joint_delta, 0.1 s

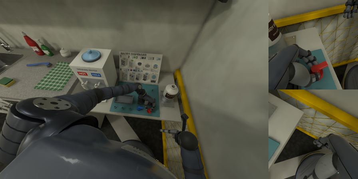R joints -14 14 -27 129 -2 -96 104, 326 -104 120, 6 58 -81, 36 -77 -53, 96, tips 15 -12 123, 21 106 124, 4 106 125, -13 107 122, -28 104 102. L joints 35 27 -60 67 95 -57 -42, 453 71 45, -42 -21 -88, -45 90 0, 15, tips 15 -32 125, 24 -62 125, 6 -62 125, -10 -42 56, -22 -42 51. Torso joints 782. Base. Head 28 54. Camera 115 35 764, 52 28 -81, 47 -88 0

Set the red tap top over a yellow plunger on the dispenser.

R500500500500501500500500 L562424479367525358332485t502490497i498506498m500503499r499498499l501501501 B500500500 E500500
